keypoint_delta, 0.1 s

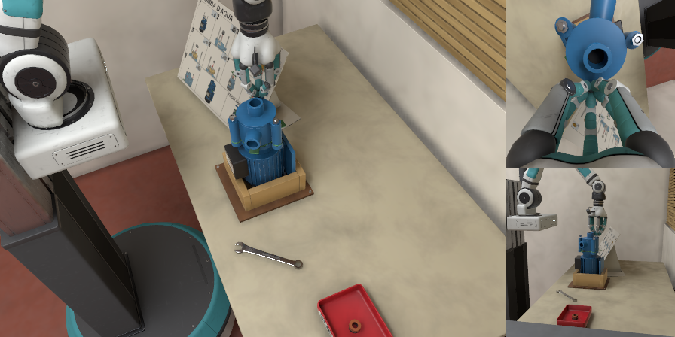R -43 691 781, -1 100 -7, -59 5 81, 9, tips 0 -12 147, 12 -4 147, 7 10 147, -7 10 147, -12 -3 147. Base. Camera 973, -6 78 62, 100 8 0

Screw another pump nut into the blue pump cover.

R499503499486500505514499498t500503499i497501498m499498500r501497498l503501498 B500500500
